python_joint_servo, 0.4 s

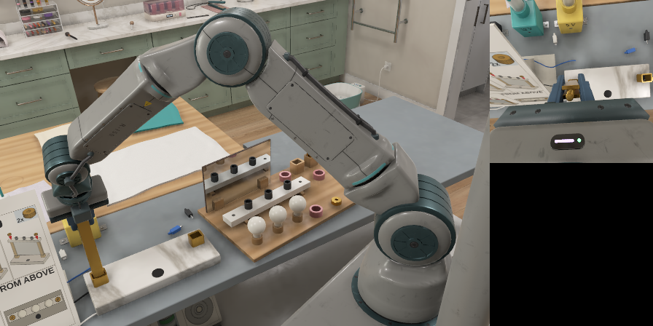R joints -29 40 9 89 137 -42 -100, 624 301 193, 44 -12 -89, -26 -97 0, 24. Torso joints 601. Camera -158 560 759, 62 -59 -51, -71 -70 -5
arm.servo_j([-0.504, 0.699, 0.163, 1.548, 2.400, -0.725, -1.741])
arm.gripper.move(0.024)
torso.move(0.601)

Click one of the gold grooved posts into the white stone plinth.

arm.servo_j([-0.509, 0.712, 0.157, 1.554, 2.386, -0.709, -1.722])
arm.gripper.move(0.000)
